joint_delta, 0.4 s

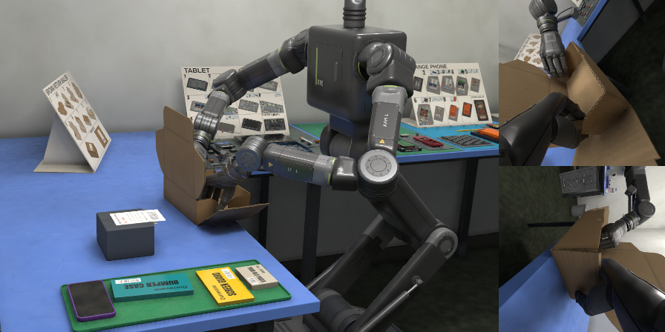R joints 52 46 -80 103 43 -19 -42, 495 -81 35, 72 10 -68, -10 99 4, 4, tips 17 42 121, 20 60 124, 5 61 123, -12 62 121, -28 63 109. L joints 32 38 -43 101 61 -57 -50, 467 131 18, 32 3 -95, -15 99 -2, 0, tips 15 -37 124, 21 -51 124, 5 -49 125, -12 -49 121, -28 -49 109. Torso joints 283. Base. Camera 1020 1663 623, -38 -88 -28, -92 38 4

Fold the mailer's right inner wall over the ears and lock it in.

R501500501497501501501496t500522489i500486495m500490497r501494498l500498500 L494496492482497504488500t502483494i500506498m500504498r500500500l500499500 B500500500
